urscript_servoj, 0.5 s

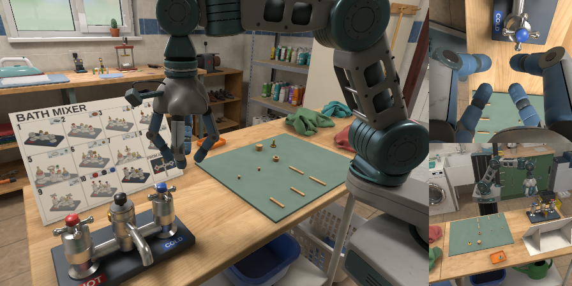R joints -21 -49 23 73 0 84 96, 361 458 234, 0 0 -100, 90 -44 0, 40, tips 0 -29 157, 30 0 157, 0 29 157, -29 0 157. Torso joints 572. Base. Camera -105 592 478, 84 -36 -41, -39 -92 2
servoj([-0.3596, -0.8630, 0.4067, 1.2703, 0.0042, 1.4618, 1.6725])
rq_move(192)
set_thumb([0.000, -0.029, 0.157])
set_index([0.030, 0.000, 0.157])
set_middle([0.000, 0.029, 0.157])
set_ring([-0.029, 0.000, 0.157])
set_torso([0.572])
set_base([0.000, 0.000, 0.0000])

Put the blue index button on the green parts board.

servoj([-0.4861, -0.6863, 0.5879, 1.0425, 0.0702, 1.5058, 1.6576])
rq_move(209)
set_thumb([0.000, -0.027, 0.157])
set_index([0.026, 0.000, 0.156])
set_middle([0.000, 0.025, 0.157])
set_ring([-0.026, 0.000, 0.156])
set_base([0.000, 0.000, 0.0004])
